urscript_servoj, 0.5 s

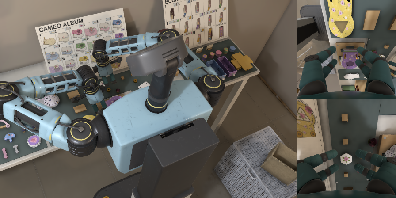R joints 88 6 -111 68 -88 77 62, 510 -33 31, 0 -14 -99, -100 0 0, 34, tips 19 -25 110, 19 25 110, -19 25 110, -19 -25 110. L joints 96 45 -109 129 -95 63 83, 345 75 93, 0 -21 -98, 100 -1 1, 48, tips 19 32 131, 19 -32 131, -19 -32 131, -19 32 131. Torso joints 691. Base. Camera -371 351 1204, 48 -36 -80, -46 -88 12
servoj([1.5292, 0.1056, -1.9361, 1.1787, -1.5314, 1.3354, 1.0857]) # right
rq_move(176) # right
set_thumb([0.019, -0.025, 0.110]) # right
set_index([0.019, 0.025, 0.110]) # right
set_middle([-0.019, 0.025, 0.110]) # right
set_ring([-0.019, -0.025, 0.110]) # right
servoj([1.6744, 0.7846, -1.9091, 2.2523, -1.6667, 1.1040, 1.4566]) # left
rq_move(145) # left
set_thumb([0.019, 0.032, 0.131]) # left
set_index([0.019, -0.032, 0.131]) # left
set_middle([-0.019, -0.032, 0.131]) # left
set_ring([-0.019, 0.032, 0.131]) # left
set_torso([0.691])
set_base([0.000, 0.000, 0.0000])

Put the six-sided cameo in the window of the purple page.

servoj([1.5274, 0.1059, -1.9365, 1.1756, -1.5322, 1.3329, 1.0830]) # right
set_thumb([0.019, -0.026, 0.110]) # right
set_index([0.019, 0.025, 0.109]) # right
set_middle([-0.019, 0.025, 0.109]) # right
servoj([1.6655, 1.0614, -2.0132, 2.3544, -1.7401, 1.0852, 1.2953]) # left
rq_move(144) # left
set_thumb([0.019, 0.033, 0.131]) # left
set_index([0.019, -0.032, 0.132]) # left
set_ring([-0.019, 0.032, 0.132]) # left
